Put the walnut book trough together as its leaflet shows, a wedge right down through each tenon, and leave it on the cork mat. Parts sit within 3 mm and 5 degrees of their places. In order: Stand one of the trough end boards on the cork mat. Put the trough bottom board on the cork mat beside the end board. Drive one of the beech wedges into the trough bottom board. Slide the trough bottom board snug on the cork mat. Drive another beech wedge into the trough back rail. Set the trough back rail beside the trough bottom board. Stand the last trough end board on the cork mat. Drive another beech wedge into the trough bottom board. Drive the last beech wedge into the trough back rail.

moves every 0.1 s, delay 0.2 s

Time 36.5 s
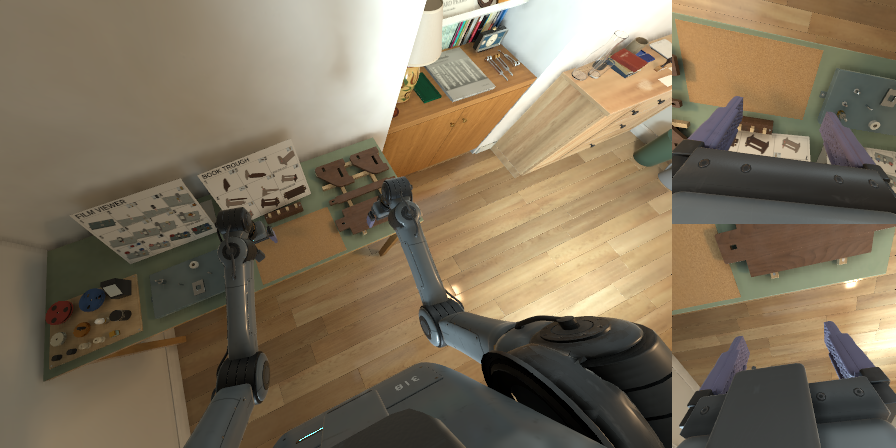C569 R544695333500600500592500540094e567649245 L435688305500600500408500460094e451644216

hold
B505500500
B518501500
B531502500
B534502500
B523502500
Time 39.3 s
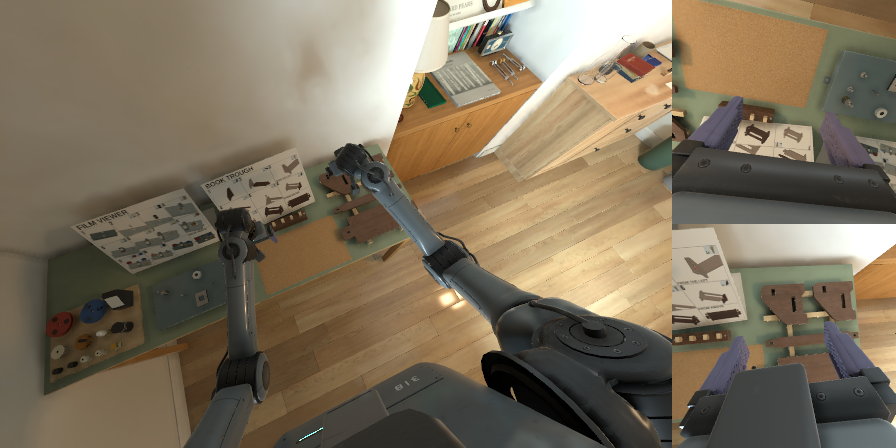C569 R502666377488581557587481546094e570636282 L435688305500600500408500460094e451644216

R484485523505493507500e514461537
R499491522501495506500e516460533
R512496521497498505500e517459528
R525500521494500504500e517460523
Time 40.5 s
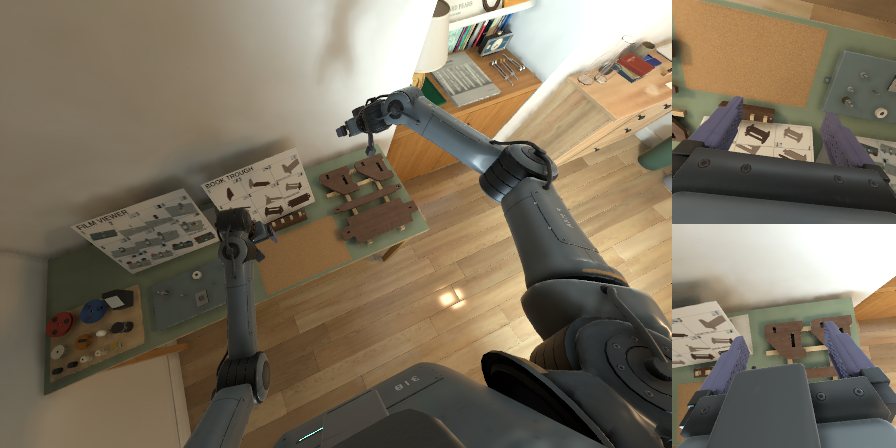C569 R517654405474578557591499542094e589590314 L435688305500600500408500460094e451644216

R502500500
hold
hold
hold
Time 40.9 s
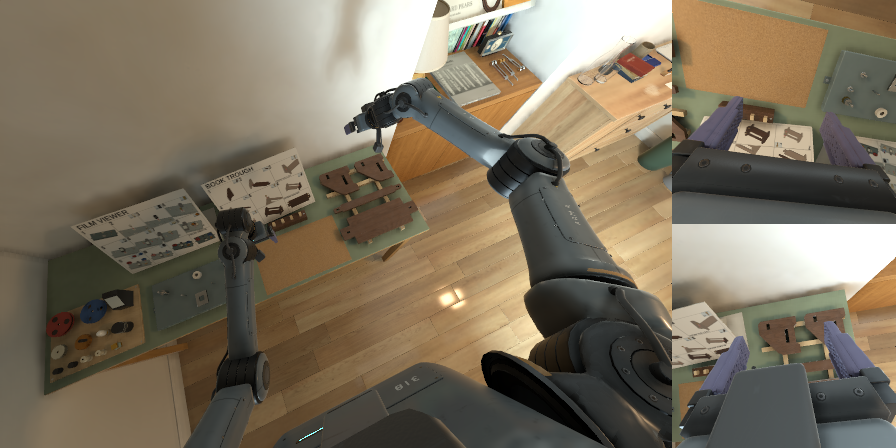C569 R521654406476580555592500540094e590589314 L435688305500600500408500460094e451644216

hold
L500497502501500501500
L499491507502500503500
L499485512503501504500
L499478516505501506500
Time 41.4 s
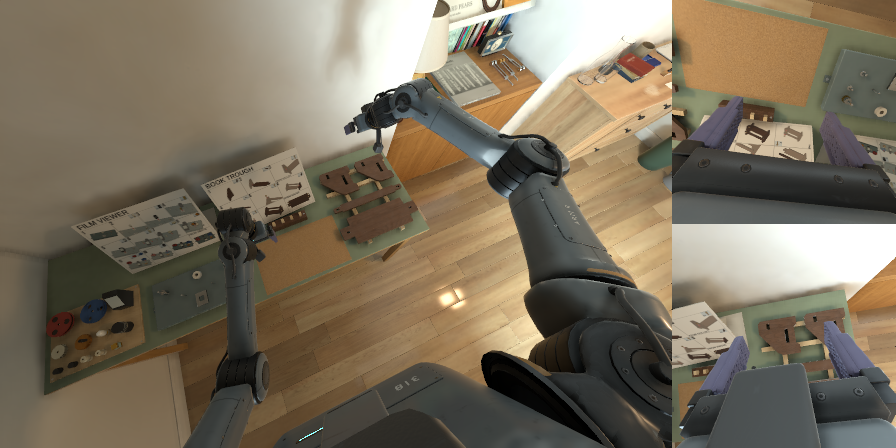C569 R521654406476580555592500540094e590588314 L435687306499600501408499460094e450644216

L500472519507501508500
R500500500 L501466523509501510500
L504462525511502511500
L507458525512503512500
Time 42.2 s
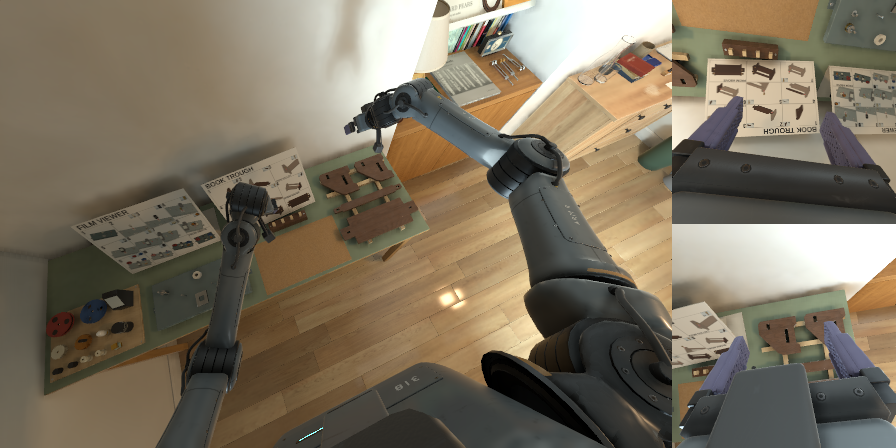C569 R521654406476580555592500540094e590588314 L439655325468589532408480465094e434636226

L529464526514527520500
L533468525512532523500
L534468522510535524500
L535465519508536524500
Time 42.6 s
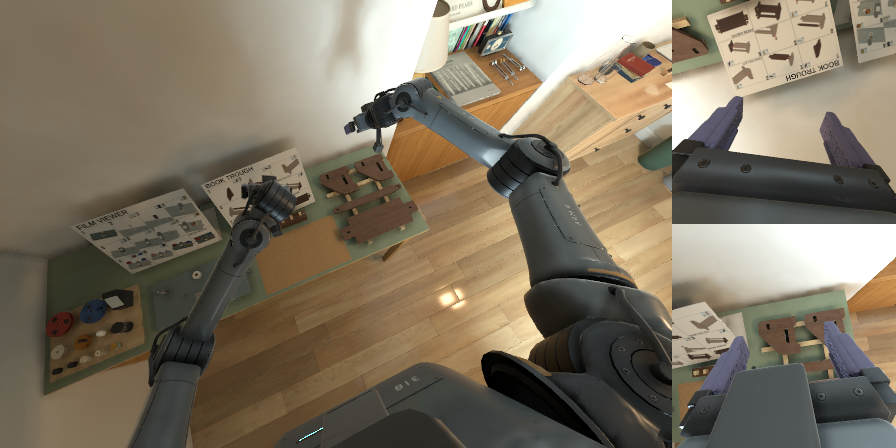C569 R521654406476580555592500540094e590588314 L450640335462571559409460489094e423629231

L535463516507536524500e475460519
L533463511507534525500e475456518
L530468505506533526500e477456514
L527476499504531526500e478458510
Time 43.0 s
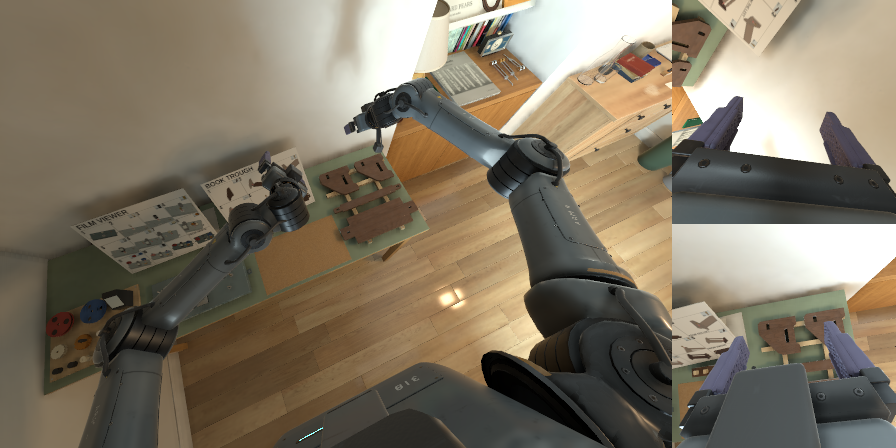C569 R521654406476580555592500540094e590589314 L465625343478550584435429526094e411613239

L521482495503529526500e480455507
L515489492502527526500e482455504
L509496489500525526500e484457501
L504500487499522524500e486458499
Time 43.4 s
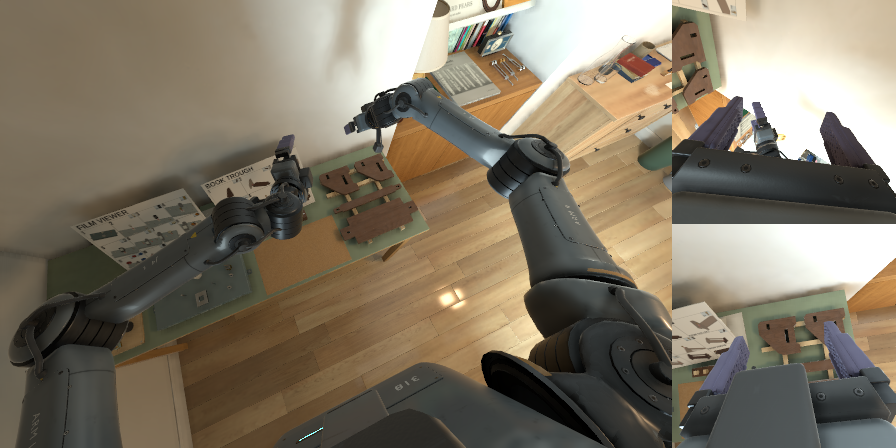C569 R521654406476580555592500540094e590588314 L476615342501541591484410540094e401593244

L499502486499520522500e487462495
L494504485498518521500e489465493
L490506485497515519500e491465493
L489506486497513517500e492471493
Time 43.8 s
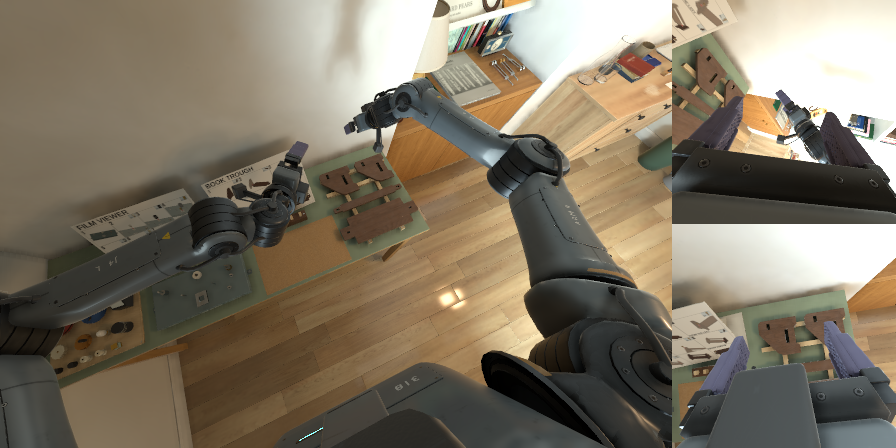C569 R521654406476580555592500540094e590588314 L477616336515545588531413539094e394575244

L488506487497511515500e494474493
L488506487496510513500e495477493
L488504489497508510500e495481493
L491503491497506508500e497485494
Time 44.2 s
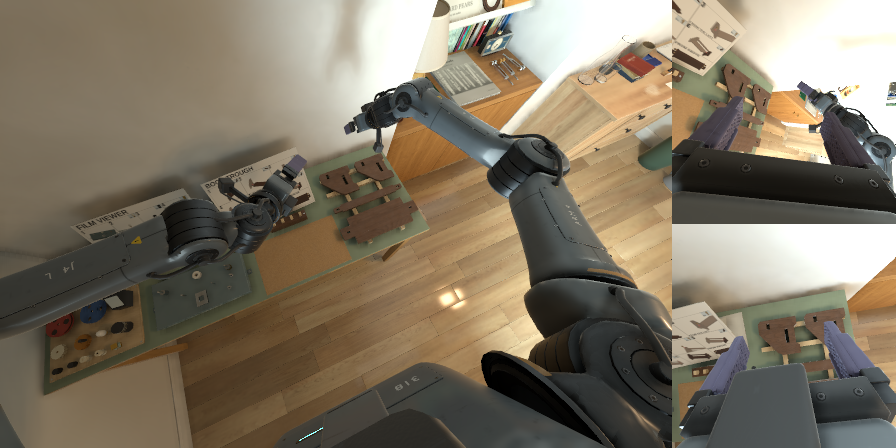C569 R521654406476580555592500540094e590588314 L471618329519554582561428533094e390559240

L493503494498504506500e498489495
L494502496499503504500e498493496
hold
L500500499
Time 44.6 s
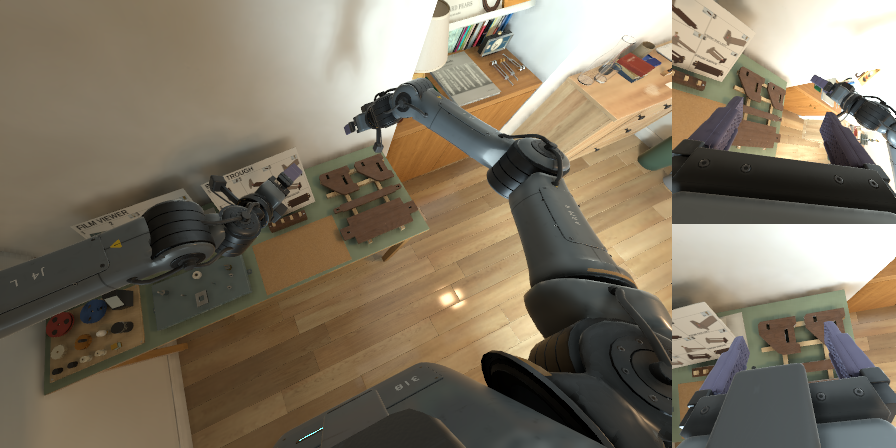C569 R521654406476580555592500540094e590588314 L468620326520558579570435530094e389554237

hold
L500500500
hold
L500501500
R500503500 L500503500
R500506500e500506500 L500506500e501505501
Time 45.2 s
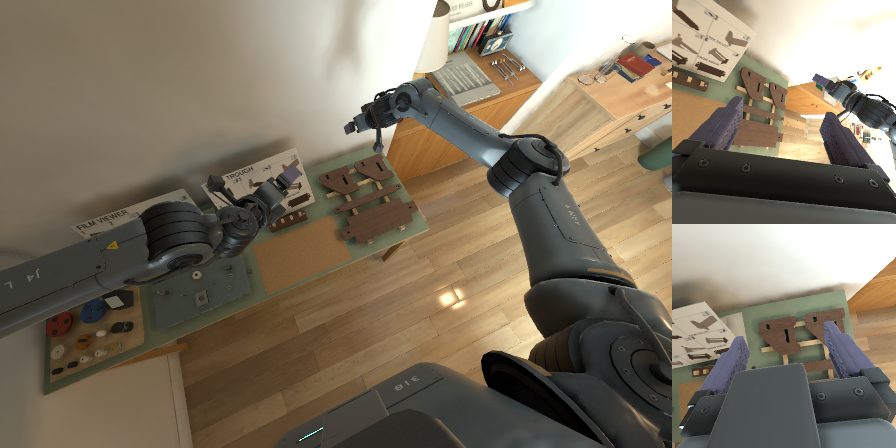C569 R521654406476580555592500540094e590588314 L468620326520558579570435530094e389554237

R500510500e500510500 L500510500e501509501
R500513500e500513500 L500513500e501513501
R500516500e500516500 L500515500e501516501
R500520500e500519500 L500519500e500519501
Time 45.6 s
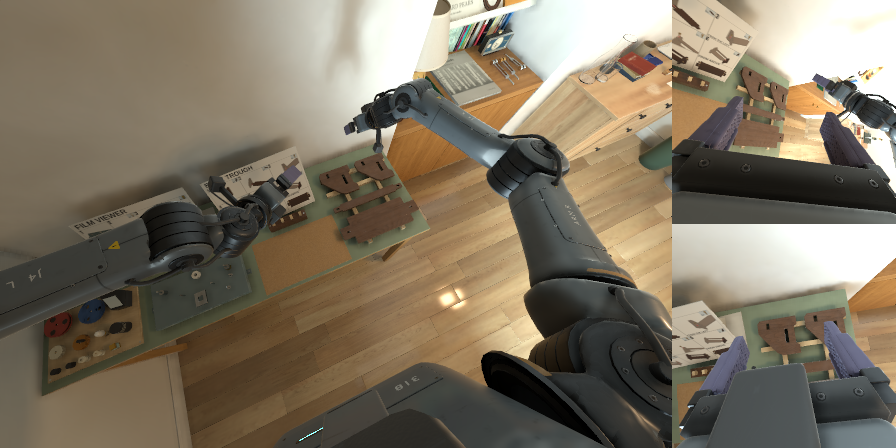C569 R521655406476580555592500540094e590589314 L468620326520558579570435530094e389555237

R500522500e500520500 L500522500e500522501
R500524500e499522500 L500524500e500523501
R500523500e500522500 L500523500e500522501
R500521500e500521500 L500522500e500522501
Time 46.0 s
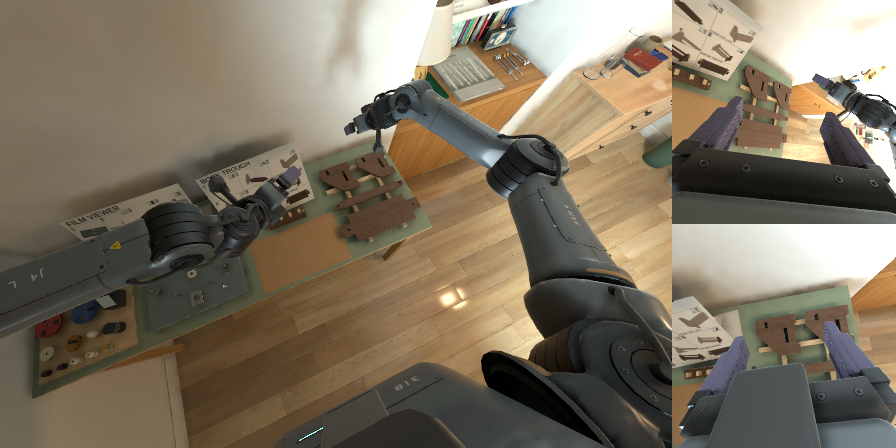C569 R521655406476580555592500540094e590589314 L468621326520558579570435530094e389554237

R500519500e500520500 L500520500e500521500
R500520500e500520500 L500519500e500520500
R500520500e500521500 L500520500e500520500
R500520500e500521500 L500521500e500520500
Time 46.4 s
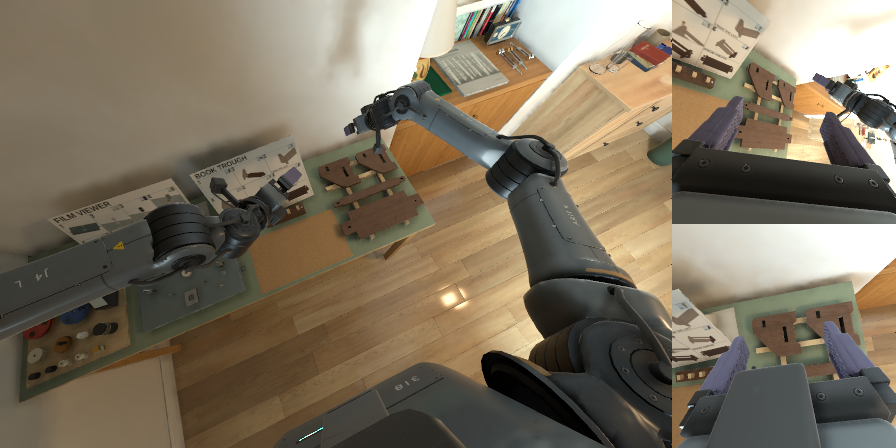C569 R521656406476580555592500540094e589589314 L468622326520558579570435530094e389555237

R500521500e500520500 L500521500e500521500
R500521500e500520500 L500520500e500520500
R500519500e501520500 L500518500e500519500
R500520500e501521500 L500520500e500520500
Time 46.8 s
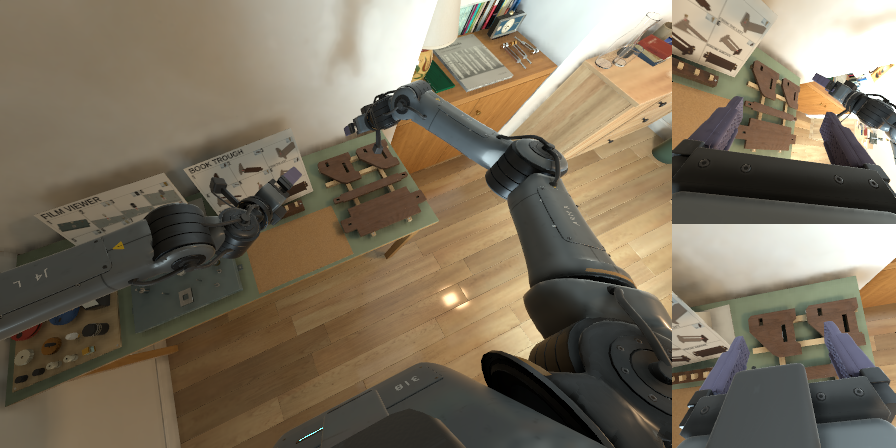C569 R521656406476580555592500540094e589590314 L468622326520558579570435530094e389556237

R501522500e500522500 L500522500e500522500
R500521500e500521500 L500521500e500521500
R500521500e500521500 L500521500e500521500
R500522500e500522500 L499523500e500522500
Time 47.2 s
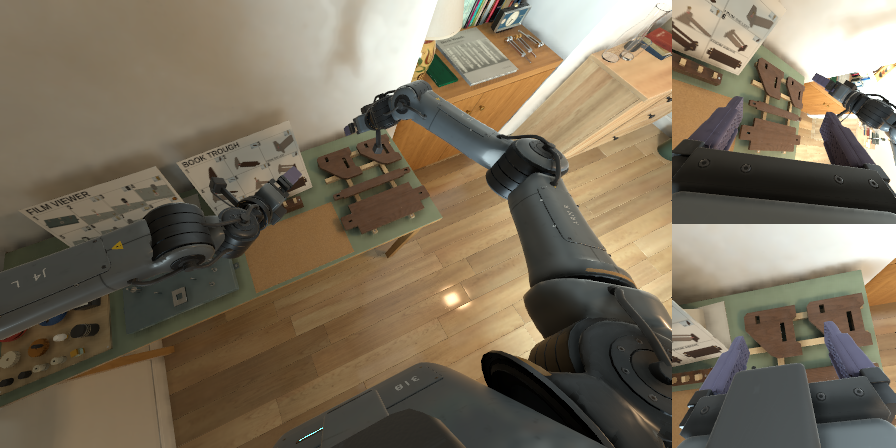C569 R521656406476580555592500540094e590590314 L468621326520558579570435530094e389555237

R500521500e500521500 L500521500e500522500
R500521500e500521500 L500521500e500522500
R500522500e500522500 L500522500e500522501
R500521499e500522500 L500521500e500521500
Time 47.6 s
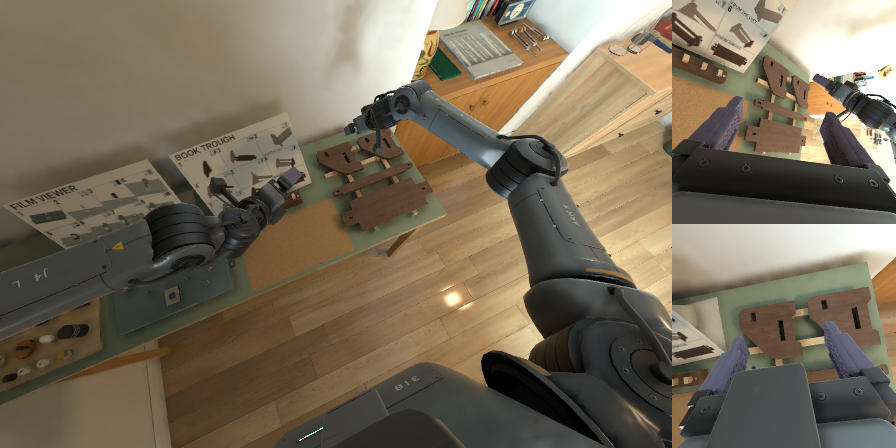C569 R521656406476580555592500540094e590590314 L468621326520558579570435530094e389556237

R500521500e500521500 L500520500e500521500
R500521501e500521500 L500521500e500521500
R500521500e500521500 L500522500e500521500
R500521499e500520500 L500521500e500521501
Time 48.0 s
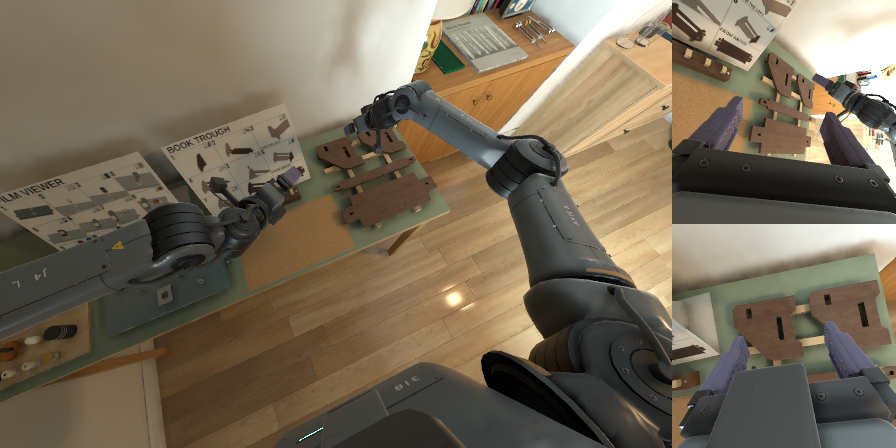C569 R521656406476580555592500540094e590589314 L468621326520558579570435530094e389554237

R500519500e500519500 L500518500e500519500
R500519500e500520500 L500519500e500519500
R500519500e500520500 L500520500e500520500
R500520500e500520500 L500520500e500520500
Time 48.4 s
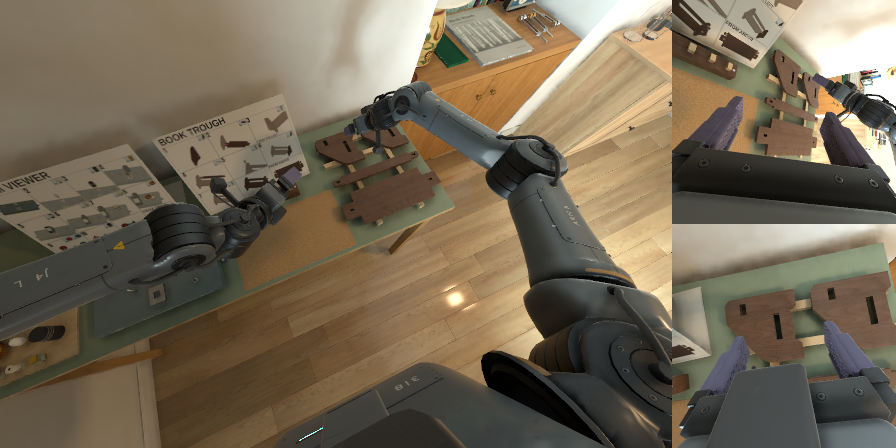C569 R521656406476580555592500540094e590590314 L468621326520558579570435530094e389556237

R500520500e500520500 L500519500e500520500
R500520500e500520500 L500520500e500520500
R500520500e500520500 L500520500e500520500
R500520500e500520500 L500520500e500520500
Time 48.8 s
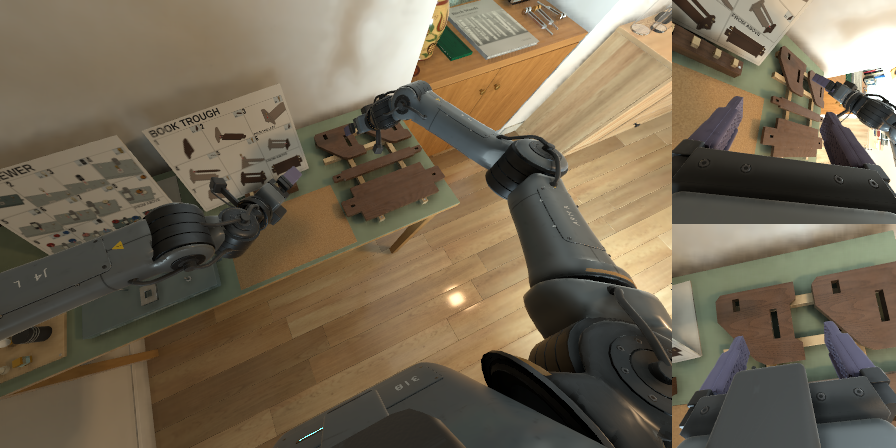C569 R521656406476580555592500540094e590590314 L468621326520558579570435530094e389556237

R500518500e500519500 L500518500e500519500
R500515500e501517501 L500515500e500516500
R500512500e501515501 L500512500e501513500
R500508500e500510500 L500508500e501509499
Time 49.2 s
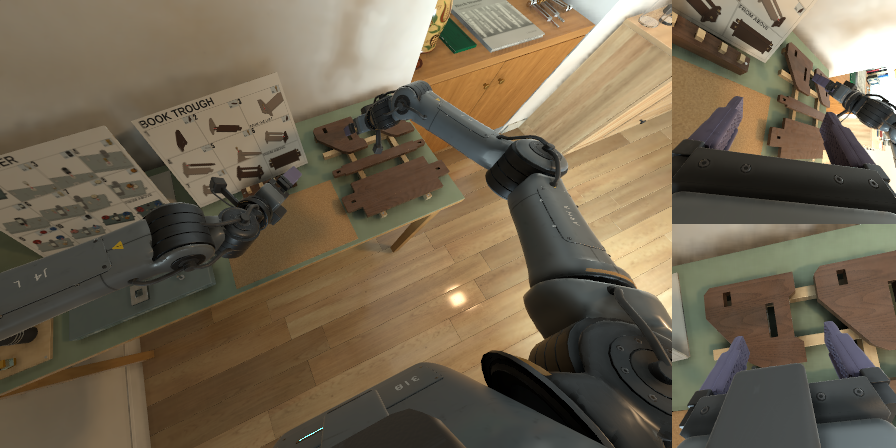C569 R521655406476580555592500540094e590590314 L468621326520558579570435530094e389555237

R500503501 L500504500e500504500
Le500503501
hold
hold
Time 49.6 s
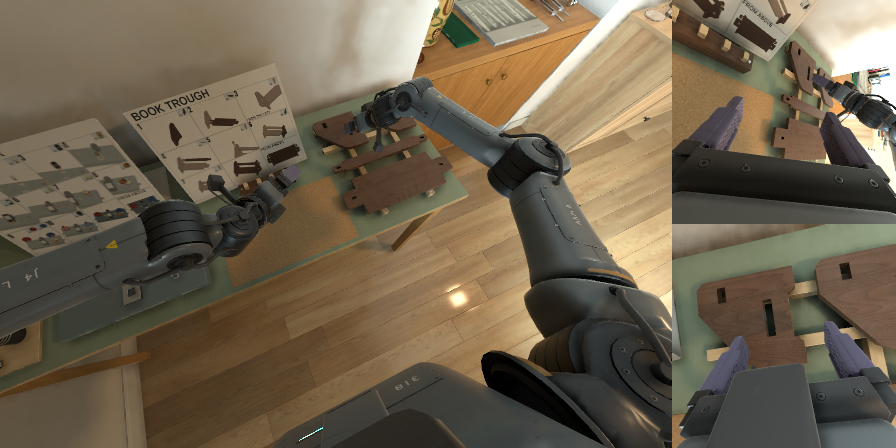C569 R521654406476580555592500540094e590588314 L468619326520558579570435530094e389553237

hold
hold
R499502501500501500460
R498504502500501500460
R498507504500500500460
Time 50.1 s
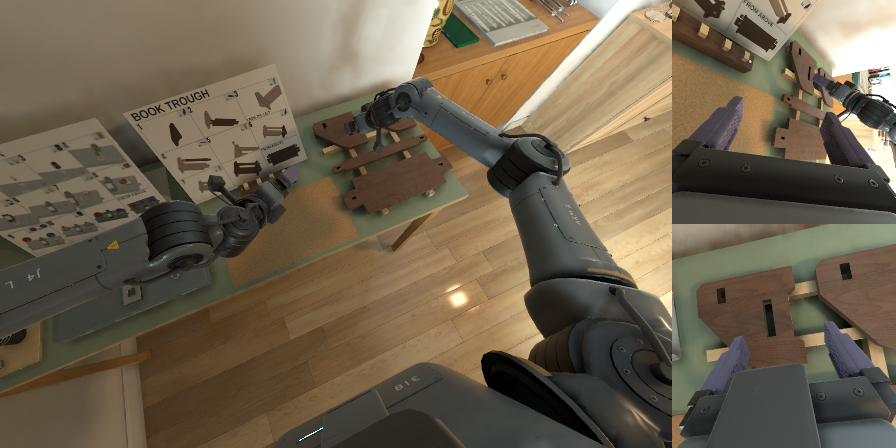C569 R521654406476580555592500540094e590588314 L468620326520558579570435530094e389554237

R498509505
R497510507500500501460
R495512508500500501461
R495514509
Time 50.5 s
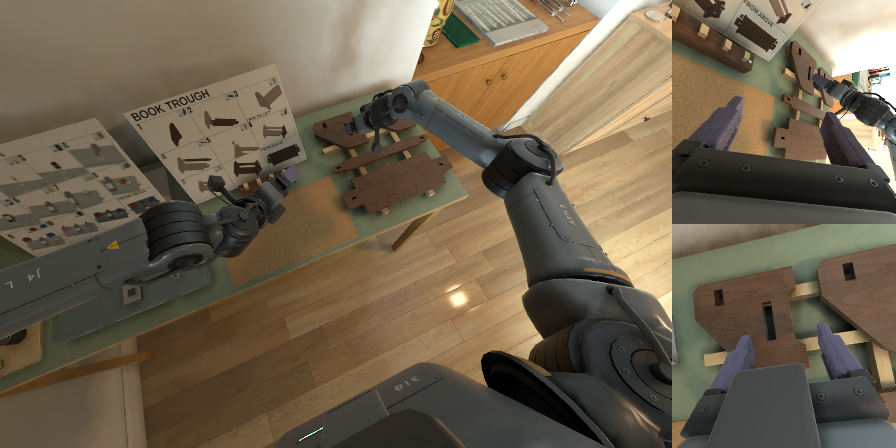C569 R520657408476580555592500540071e587589315 L468620326520558579570435530094e389554237

R495515509
R496515510
R496515510
R495513509
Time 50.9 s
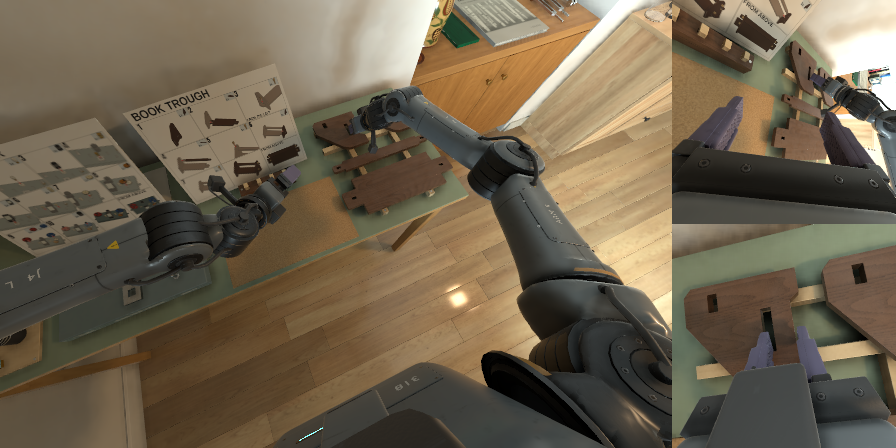C569 R518662411475580555592501540032e580591315 L468620326520558579570435530094e389554237

R496511507
R498507505
R500504503
hold
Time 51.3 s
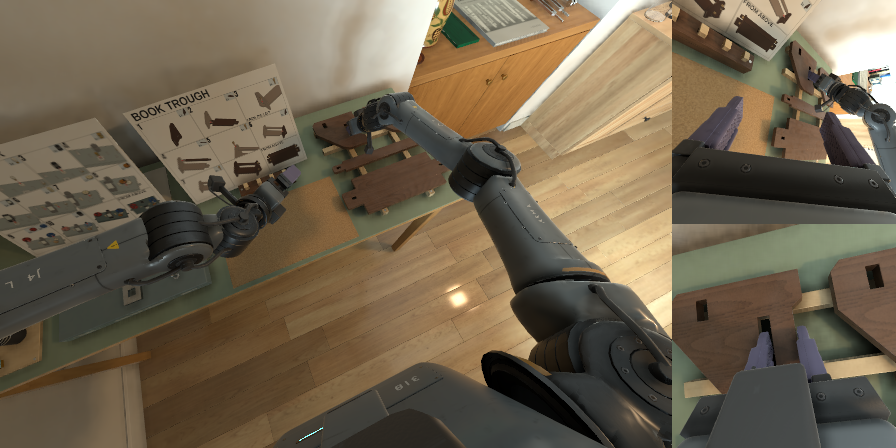C569 R516668415475580555592501540032e572593315 L468620326520558579570435530094e389554237

hold
R500501500500500500468
hold
hold
hold
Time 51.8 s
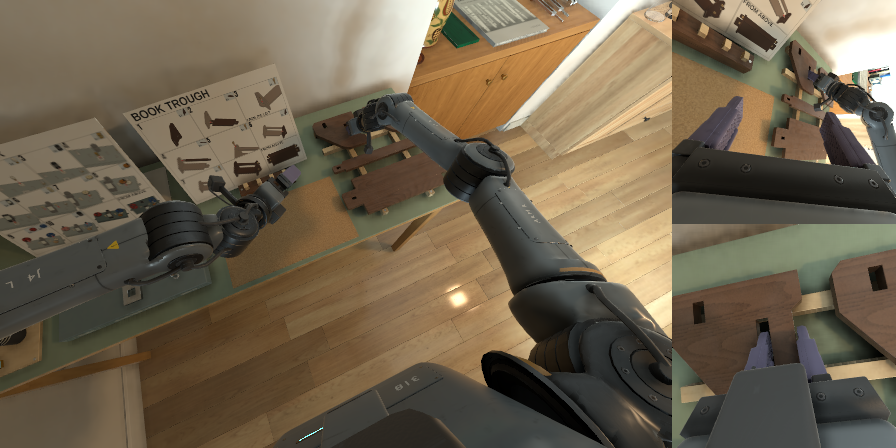C569 R516669416475580555592501540033e570593315 L468620326520558579570435530094e389554237

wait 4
R500500500 L499500500500500501460
R500495499 L499500500499500501460
R501488495500500501500 L499500500499500500460
R504482489499500504500 L499500500500500500500
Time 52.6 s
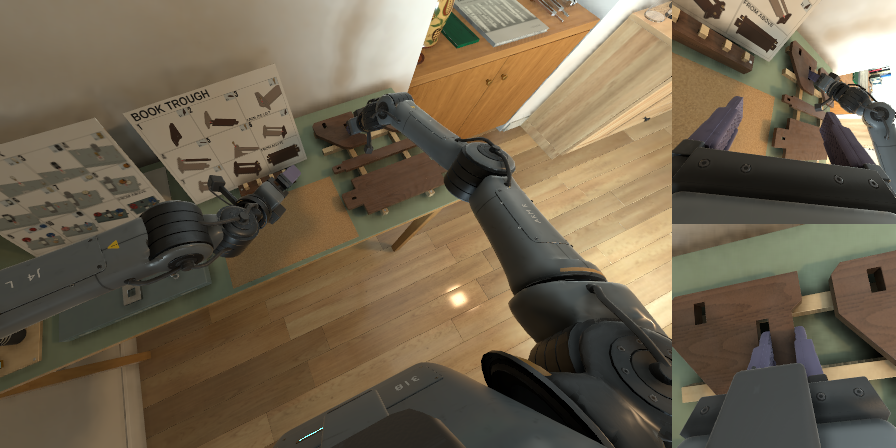C569 R516668416475580555592501540028e570592316 L467620326519559578571436531094e389553237

R510481477497501507500 L500501500500500500470
R513483465496500509500e556499490 L500501500500500500500
R515485455495500511500e560499484
R513488450494500513500e557501479 L500500500
